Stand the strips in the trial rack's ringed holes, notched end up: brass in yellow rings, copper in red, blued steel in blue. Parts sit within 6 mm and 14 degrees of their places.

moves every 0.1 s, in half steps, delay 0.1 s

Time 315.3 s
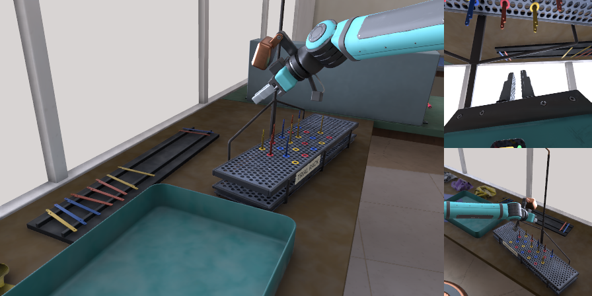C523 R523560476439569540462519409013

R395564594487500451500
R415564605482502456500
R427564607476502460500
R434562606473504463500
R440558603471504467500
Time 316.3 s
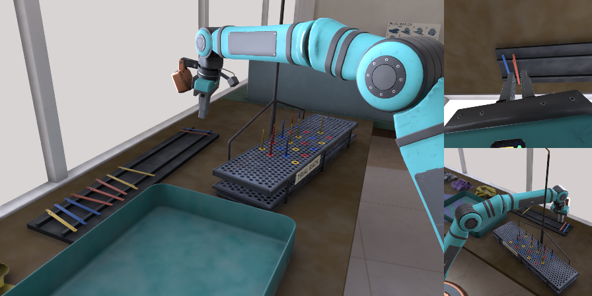C523 R488585516489599511471508405013

R474550550484506484500
R483538531491504490500
R492522515494502496500
R497510505
hold
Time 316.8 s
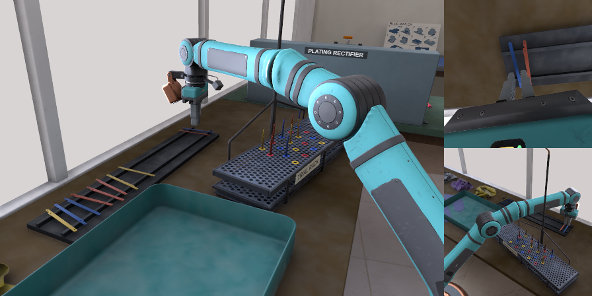C523 R483595526500600500468500405013

hold
hold
R499512496
R499524496
R499532496
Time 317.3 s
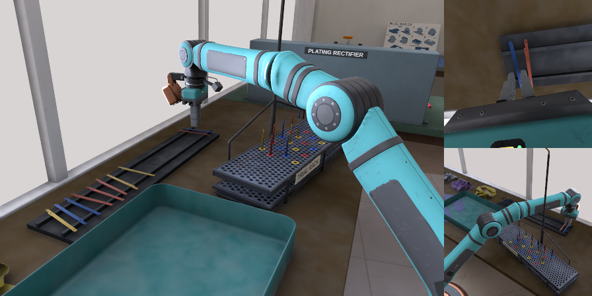C523 R483597527500600500468500405013

R499526498
R501516497
hold
hold
hold
